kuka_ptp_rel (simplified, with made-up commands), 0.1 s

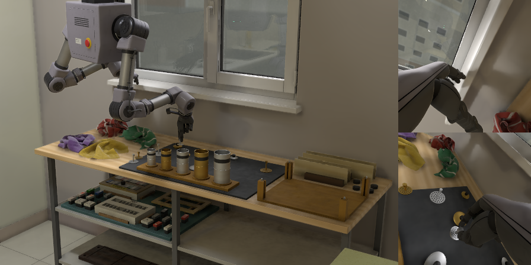R joints -20 3 120 28 -80 -49, 304 -213 128, -8 -6 -99, 62 78 -10, 0, tips 14 36 124, 21 56 125, 5 45 63, -12 43 56, -28 40 51. L joints -22 24 139 155 72 -163, 380 338 285, 21 55 -81, -94 -10 -31, 96, tips 15 12 123, 26 -105 124, 5 -106 125, -16 -106 122, -40 -102 103. Torso joints 646. Base. Camera -1422 -2331 970, 63 72 -28, 76 -65 1

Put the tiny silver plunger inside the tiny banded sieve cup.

R: PTP_REL {A1 -3.24, A2 1.20, A3 2.51, A4 2.08, A5 0.69, A6 -1.55}
R: GRIP(0.4)
L: PTP_REL {A1 -0.02, A2 -0.07, A3 0.01, A4 -0.03, A5 -0.03, A6 -0.04}
